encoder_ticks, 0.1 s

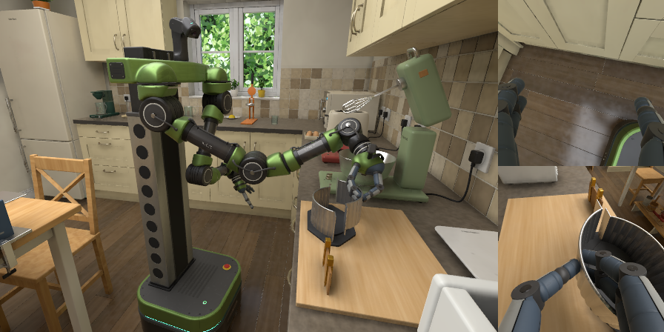R joints -11 55 65 -48 -85 159, 756 -277 995, -13 -80 -58, -99 6 14, 0, tips 0 -8 144, 12 7 146, -12 5 146. L joints 87 -37 122 37 -102 9, 217 377 598, 47 36 -81, 32 -92 -23, 126, tips 0 75 145, 12 -74 147, -12 -74 147. Torso joints 442. Base. Camera 676 -995 1307, -31 89 -33, 94 33 1
1919,2671,2788,1498,1079,3854,0,0,-8,144,12,7,146,-12,5,146,3034,1624,3438,2465,884,2148,126,0,75,145,12,-74,147,-12,-74,147,442,0,0,2048

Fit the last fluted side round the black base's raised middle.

1920,2667,2788,1501,1078,3853,0,0,17,129,12,-14,134,-12,-20,131,3034,1624,3438,2465,884,2148,126,0,75,145,12,-74,147,-12,-74,147,442,0,0,2048
